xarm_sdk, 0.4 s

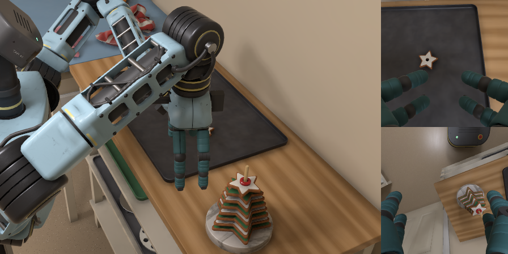R 398 -258 370, 0 0 -100, 0 100 0, 112, tips 19 -66 131, 19 66 131, -19 66 131, -19 -66 131. L 474 185 117, 57 27 -78, 36 -93 -5, 37, tips 19 27 111, 19 -26 111, -19 -27 111, -19 26 111. Base. Camera 310 -882 912, 12 78 -61, 99 -12 4
right.set_servo_cartesian([398.4, -258.2, 369.6, 179.9, -0.1, -180.0])
right.set_gripper_position(850)
right.move_thumb(18.6, -65.8, 131.2)
right.move_index(18.6, 65.7, 131.2)
right.move_middle(-18.6, 65.7, 131.2)
right.move_ring(-18.6, -65.7, 131.2)
left.set_servo_cartesian([473.8, 184.9, 116.9, -176.1, -38.8, 18.8])
left.set_gripper_position(281)
left.move_thumb(18.6, 26.7, 111.1)
left.move_index(18.6, -26.5, 111.2)
left.move_middle(-18.6, -26.6, 111.1)
left.move_ring(-18.6, 26.4, 111.0)
base.move(0.0, 0.0, 0.0)

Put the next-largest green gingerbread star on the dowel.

right.set_servo_cartesian([398.5, -257.7, 369.7, 179.9, -0.1, -180.0])
left.set_servo_cartesian([452.6, 304.4, 84.4, -176.9, -43.5, 39.3])
left.set_gripper_position(282)
left.move_thumb(18.6, 26.3, 111.5)
left.move_index(18.6, -26.4, 111.5)
left.move_middle(-18.6, -26.8, 111.3)
left.move_ring(-18.6, 26.0, 111.0)
